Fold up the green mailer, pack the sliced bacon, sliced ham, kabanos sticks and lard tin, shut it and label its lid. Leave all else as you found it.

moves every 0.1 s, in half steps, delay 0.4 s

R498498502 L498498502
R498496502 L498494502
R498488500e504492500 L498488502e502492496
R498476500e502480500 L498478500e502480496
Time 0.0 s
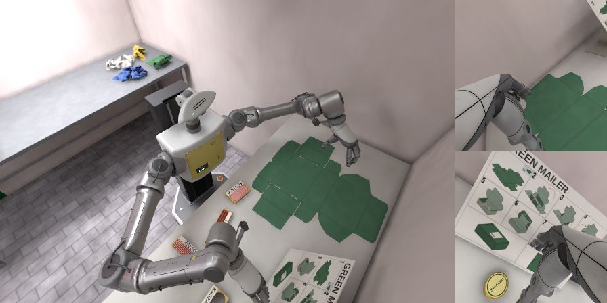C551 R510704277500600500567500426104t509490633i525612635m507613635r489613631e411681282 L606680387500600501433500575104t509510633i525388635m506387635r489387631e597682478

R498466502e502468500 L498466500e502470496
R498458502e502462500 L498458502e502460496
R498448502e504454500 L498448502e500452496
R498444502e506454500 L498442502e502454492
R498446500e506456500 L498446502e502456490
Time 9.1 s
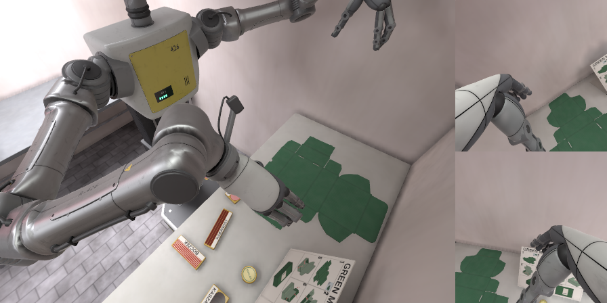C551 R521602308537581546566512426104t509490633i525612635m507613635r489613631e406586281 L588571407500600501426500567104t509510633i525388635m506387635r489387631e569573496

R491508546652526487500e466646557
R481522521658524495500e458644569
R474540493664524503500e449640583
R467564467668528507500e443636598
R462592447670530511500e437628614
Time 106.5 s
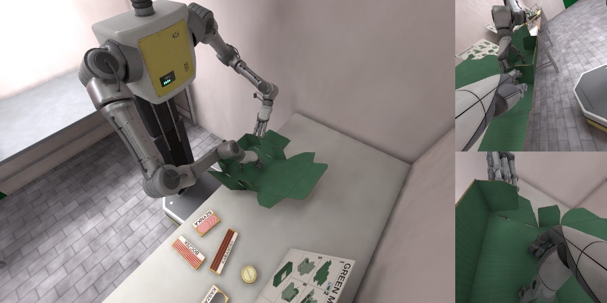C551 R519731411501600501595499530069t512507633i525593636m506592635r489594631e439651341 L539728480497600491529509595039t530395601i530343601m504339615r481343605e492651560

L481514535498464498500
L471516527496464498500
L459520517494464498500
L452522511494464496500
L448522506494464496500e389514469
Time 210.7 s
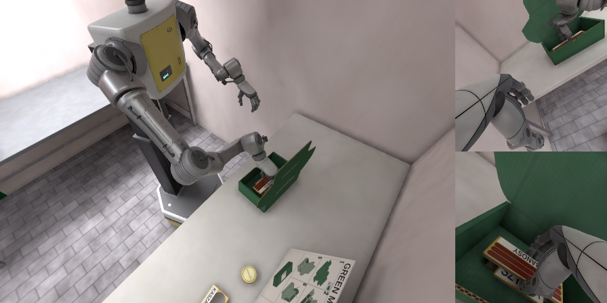C551 R541724386501600499568499427046t513518634i525580636m507580636r488580631e464639348 L519695492500600500420500560069t512492634i525407635m507406636r489406631e453649581

Rt500503500i500499500m500499500r500499500
Rt500499500i500501500m500501500r500501500
hold
Rt500499500i500501500m500501500r500501500
Rt500499500i500501500m500501500r500502500
Rt500497500i500503500m500503500r500503500
Rt499493500i500508500m500508500r500508500
Rt499492500i500508500m500508500r500508500
hold
Rt500500499
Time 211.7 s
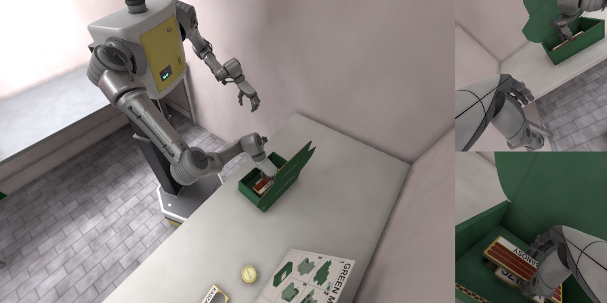C551 R541725386501600499568499427049t513516634i525581636m507581636r488581631e463639349 L520695492500600500420500560069t512492634i525407635m507406636r489406631e453649581

Rt501503500
hold
hold
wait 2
R496498498
hold
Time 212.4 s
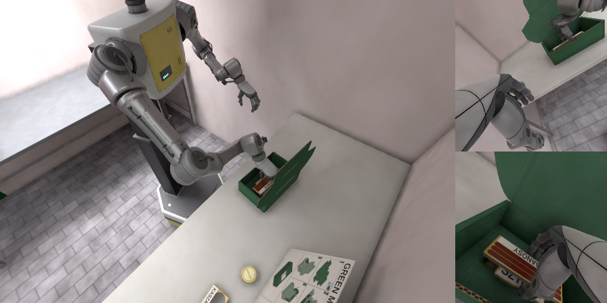C551 R541725386501600499568499427062t512511634i525590636m507590636r488590631e463640349 L520695492500600500420500560069t512492634i525407635m507406636r489406631e453649581

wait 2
R498466498
R498432498e507470474
R498414498e509460470
R492416496t500498500i500502500m500502500r500502500e507460470
R473430479t499495500i500505500m500505500r500506500e487466458
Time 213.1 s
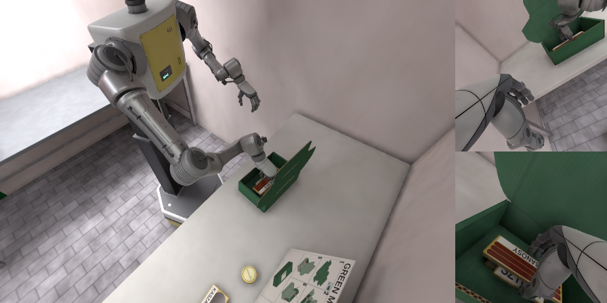C551 R541724386501600499568499427062t512512634i525590636m507590636r488590631e463640348 L520695492500600500420500560069t512492634i525407635m507406636r489406631e453649581

R449446460t499492500i500508500m500509500r500509500e468470445
R428468444t499491500i500509500m500509500r500509500e444476434
R416486433e430480434
R410496429e422480436
R410498429e420476440
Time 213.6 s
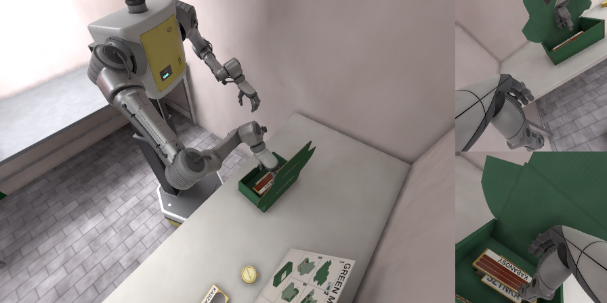C551 R538705383502600499568498427068t512509634i525593636m507593636r488594632e463631340 L520695492500600500420500560069t512492634i525407635m507406636r489406631e453649581

R412498431500502502500e418472443
R414496431e415468449
R414496429e413464453
R418498426e413460457
R433498416e419452462
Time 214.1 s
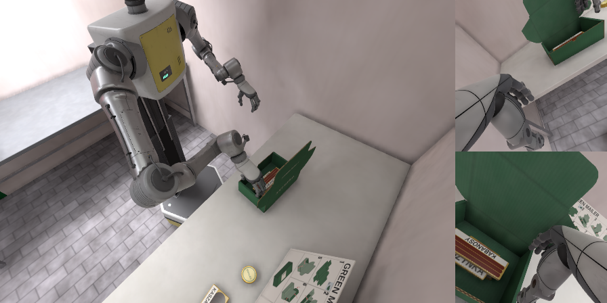C551 R516702366502600499568498427084t510501634i525601636m507601636r488601632e444625323 L519695491500600500420500560069t512492634i525407635m507406636r489406631e453649581

R453496405e431446468
R479498397e449446474
R503498394e467452481
R521496395e484460488
R529496397e494470492
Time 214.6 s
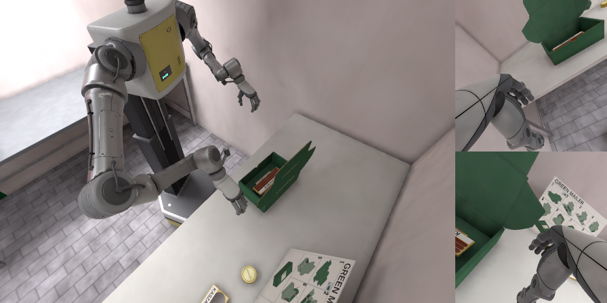C551 R496701346501600499568499427084t510501634i525601636m507601636r488601632e422615311 L519695491500600500420500560069t512492634i525407635m507406636r489406631e453649581

R533496397e500476494
R535496397e506482496
R535496397e514486498
R535500399
R533514405
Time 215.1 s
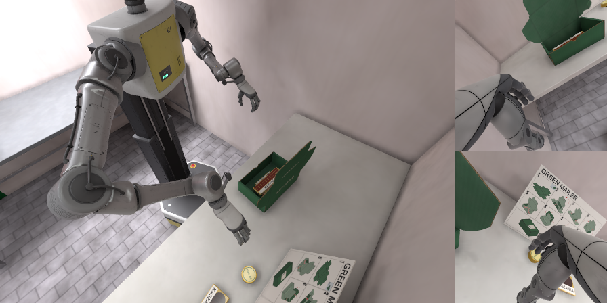C551 R500701318500600499568499427084t510501634i525601636m507601636r488601631e413603306 L519695491500600500420500560069t512492634i525407635m507406636r489406631e453649581

R529534417
R518566447
R505586478
R498564498e517550519
hold
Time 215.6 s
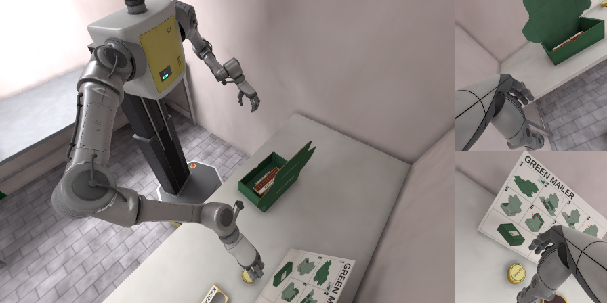C551 R509703292500600500568500427084t510501634i525601636m507601636r488601631e417601306 L519695491500600500420500560069t512492634i525407635m507406636r489406631e453649581

hold
hold
hold
hold
R500500504
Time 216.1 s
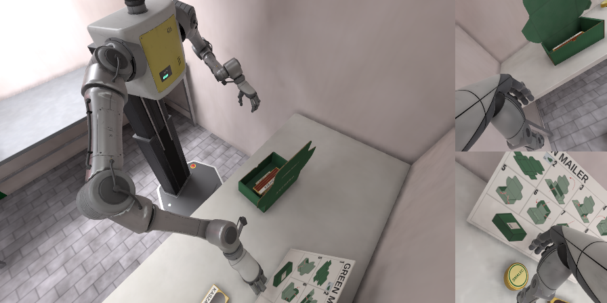C551 R510717286501600499568499426084t510501634i525601636m507601636r488601631e422612310 L519695491500600500420500560069t512492634i525407635m507406636r489406631e453649581

R500500506
hold
hold
hold
R498520500
R496544498
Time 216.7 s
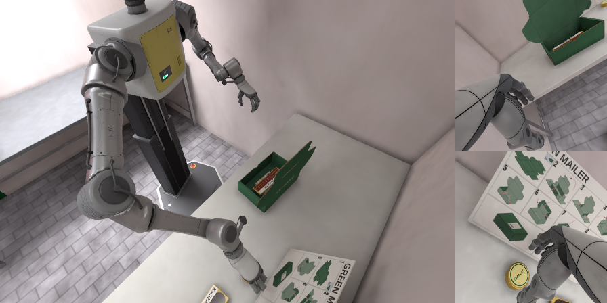C551 R511717287501600499568499426084t510501634i525601636m507601636r488601631e422612310 L519695491500600500420500560069t512492634i525407635m507406636r489406631e453649581

R496556500
R498552500
R500542502
R498530502
R498514502
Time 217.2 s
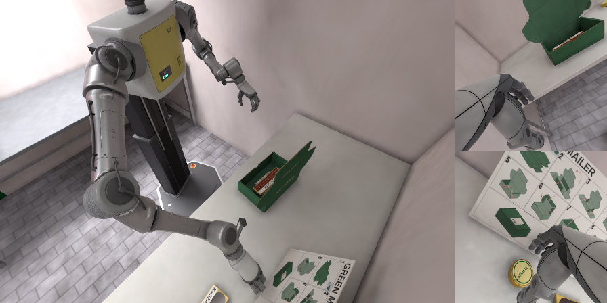C551 R510723287501600499568499426084t510501634i525601636m507601636r488601631e423616312 L519695491500600500420500560069t512492634i525407635m507406636r489406631e453649581

hold
hold
Rm500498500r500499500
Rt501503500i500496500m500495500r500495500
Rt501507500i500493500m500492500r500492500
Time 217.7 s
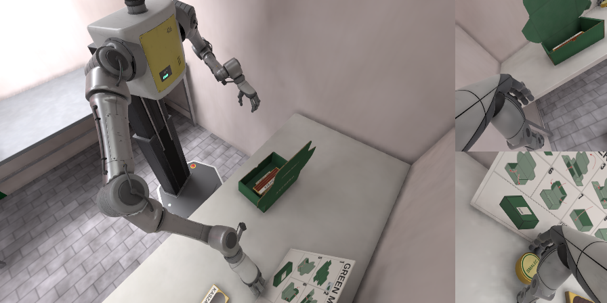C551 R510732287501600499568499426084t510501634i525601636m507601636r488601631e425625316 L519695491500600500420500560069t512492634i525407635m507406636r489406631e453649581

Rt502510500i500490500m500489500r500490500
Rt502510500i500490500m500489500r500489500
Rt502510500i500490500m500489500r500489500
Rt502510500i500490500m500489500r500489500
Rt502511500i500495500m500495500r500495500
Rt500499500i500495500m500499500r500495500
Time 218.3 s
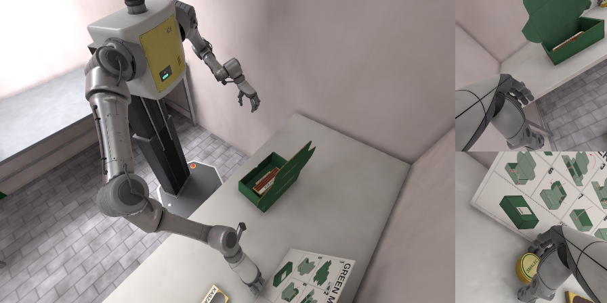C551 R510732287501600499568499426068t511507634i525592636m507591636r488592631e425625316 L519695491500600500420500560069t512492634i525407635m507406636r489406631e453649581

Rt500501499i499498499m500498499r500496500
Rt500506499i499495499m500496499
R498500502t501512499i499494499m500496499
Rt501513499
Rt501514499i500493499m500495499r500498500
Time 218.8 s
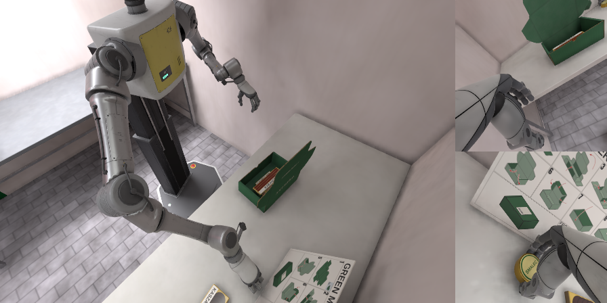C551 R510731287501600499568499426054t512513634i525582636m507583636r488579632e425625316 L519695491500600500420500560069t512492634i525407635m507406636r489406631e453649581

Rt501513499
Rt501513499
Rt501513499
R500496500t501513499
R500476500t501513499
R500448500t501513499e495458480
R500420502t501513499e489434470
R498402504t501513499e485422468
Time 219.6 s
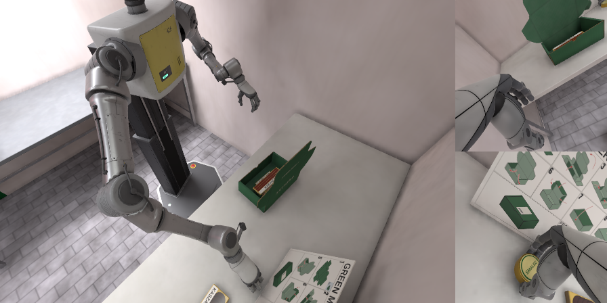C551 R510732287501600499568499426051t513514634i525581635m507582635r488575631e425625316 L519695491500600500420500560069t512492634i525407635m507406636r489406631e453649581

R494396514t500512499e477422469
R489400528t500512499e477424473
R480426557t500513499e475444481
R471452583t501513499e476466489
R465478601t500513499e480488495
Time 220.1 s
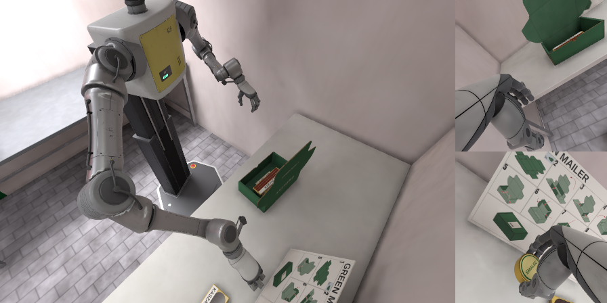C551 R510715287501600499568498426051t513514634i525581635m507582635r488575631e422613310 L519695491500600500420500560069t512492634i525407635m507406636r489406631e453649581

R465492605t500513499
R463500607t500513499
R465500607t500513499
R465500607t500513499e504522506
R469500609t500513498e512528508
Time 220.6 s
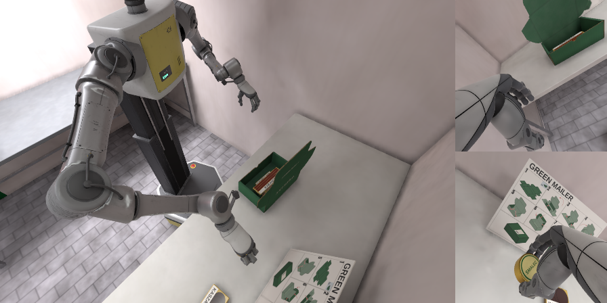C551 R504701305501600498568498426051t513514634i525581635m507582635r488575631e415601306 L519695491500600500420500560069t512492634i525407635m507406636r489406631e453649581

R479500609t500513498e522538513
R493500608t500513498e536546517
R519498605t500512499e557548524
R543498597t500512499e573552532
R563498586t500513499e585546539
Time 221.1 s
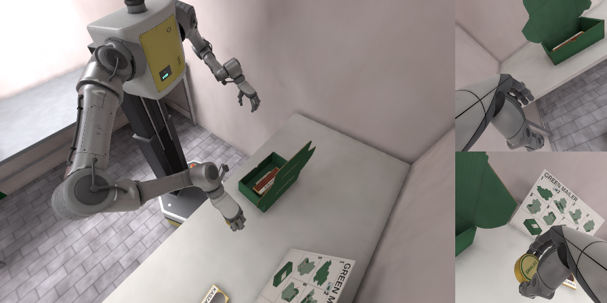C551 R496701332501600499568498426051t513514634i525581635m507582635r488575631e414606307 L519695491500600500420500560069t512492634i525407635m507406636r489406631e453649581

R576500578t500513499e589540543
R582498572t500513499e591534549
R584498571t500513499e588530553
R584496569t500513499e586526557
R582496569t500513499e584522561
